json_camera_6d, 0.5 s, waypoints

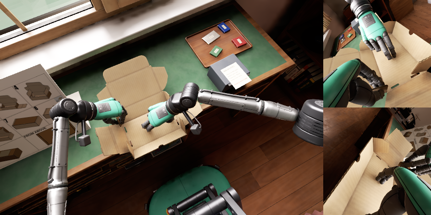R -8 65 705, -1 27 96, -93 36 -10, 80, tips 16 -2 124, 22 94 125, 6 93 125, -10 40 65, -21 40 58. L -162 51 679, 7 40 92, -89 44 -13, 1, tips 15 -35 125, 24 -51 126, 7 -52 126, -10 -40 66, -21 -39 59. Base. Camera 1476, -5 -36 -93
{"right": {"position": [-0.008, 0.065, 0.705], "rotation": [0.370, 0.896, -0.244, -0.929, 0.355, -0.104], "gripper": 0.080, "thumb": [0.016, -0.002, 0.124], "index": [0.022, 0.094, 0.125], "middle": [0.006, 0.093, 0.125], "ring": [-0.010, 0.040, 0.065], "little": [-0.021, 0.040, 0.058]}, "left": {"position": [-0.162, 0.051, 0.679], "rotation": [0.452, 0.807, -0.380, -0.890, 0.439, -0.126], "gripper": 0.001, "thumb": [0.015, -0.035, 0.125], "index": [0.024, -0.051, 0.126], "middle": [0.007, -0.052, 0.126], "ring": [-0.010, -0.040, 0.066], "little": [-0.021, -0.039, 0.059]}, "base": [0.000, 0.000, 0.000]}

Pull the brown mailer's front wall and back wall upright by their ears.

{"right": {"position": [-0.005, 0.068, 0.714], "rotation": [0.375, 0.895, -0.243, -0.927, 0.361, -0.102], "gripper": 0.076, "thumb": [0.015, 0.002, 0.124], "index": [0.024, 0.091, 0.125], "middle": [0.006, 0.093, 0.125], "ring": [-0.010, 0.040, 0.064], "little": [-0.021, 0.039, 0.057]}, "left": {"position": [-0.150, 0.066, 0.677], "rotation": [0.388, 0.886, -0.255, -0.922, 0.375, -0.097], "gripper": 0.000, "thumb": [0.018, -0.057, 0.116], "index": [0.021, -0.040, 0.122], "middle": [0.006, -0.041, 0.120], "ring": [-0.009, -0.040, 0.062], "little": [-0.020, -0.040, 0.055]}, "base": [0.000, 0.000, 0.000]}
